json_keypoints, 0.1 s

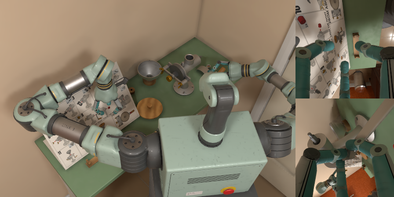R 595 -198 118, 35 86 -36, -85 13 -51, 10, tips 0 -3 137, 18 0 143, -18 0 143. L 358 301 210, -1 0 -100, -52 -85 1, 45, tips 0 30 146, 26 -15 147, -26 -15 147. Base. Camera -398 221 1227, 61 -7 -79, -11 -99 0
{"right": {"points": [552.8, -301.7, 160.7, 608.0, -200.1, 125.3, 582.4, -196.0, 109.9], "thumb": [0.0, -3.3, 136.8], "index": [18.0, 0.0, 143.4], "middle": [-18.0, -0.2, 143.3]}, "left": {"points": [358.7, 300.8, 330.1, 340.7, 273.0, 210.3, 374.4, 328.1, 209.9], "thumb": [0.0, 29.9, 146.1], "index": [26.3, -15.4, 146.6], "middle": [-26.3, -15.4, 146.9]}, "base": [0.0, 0.0, 0.000]}

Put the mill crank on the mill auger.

{"right": {"points": [564.0, -315.7, 160.8, 610.2, -207.3, 135.7, 591.9, -203.0, 128.8], "thumb": [0.0, -5.7, 138.6], "index": [-4.7, -2.2, 132.5], "middle": [4.1, -2.1, 132.3]}, "left": {"points": [358.3, 301.1, 330.2, 340.3, 273.3, 210.4, 374.1, 328.5, 210.0], "thumb": [0.0, 30.0, 146.1], "index": [26.6, -15.6, 146.6], "middle": [-25.8, -15.6, 146.8]}, "base": [0.0, -0.1, 0.000]}
